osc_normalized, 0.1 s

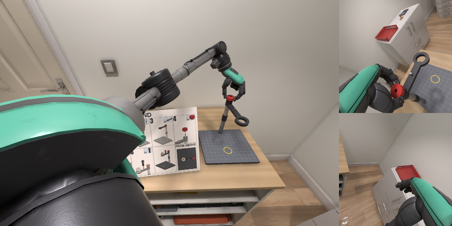R 386 -299 388, 0 0 -100, 100 0 0, 96, tips 15 -12 123, 21 106 124, 4 106 125, -13 107 122, -28 104 102. L 627 311 265, 0 1 -100, -41 91 1, 26, tips 16 -27 124, 24 -68 125, 6 -68 125, -10 -42 56, -22 -42 51. Base. Head 52 36. Camera 78 69 592, 47 63 -61, 78 -62 -4

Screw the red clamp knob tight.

[0.000, 0.000, 0.000, 0.000, 0.000, 0.000, -1.00, 0.000, 0.000, 0.000, 0.000, 0.000, 0.000, 0.000, 0.000, 0.000, 0.000, 0.000, 0.000, 0.000, 0.000, 0.000, 0.000, 0.000, 0.000, 0.000, -0.001, -0.016, 0.76, 0.003, 0.041, 0.013, 0.004, -0.019, 0.003, -0.002, -0.026, 0.009, 0.001, -0.008, -0.001, 0.000, 0.000, 0.000, 0.000, 0.000, 0.000, 0.000, 0.000]
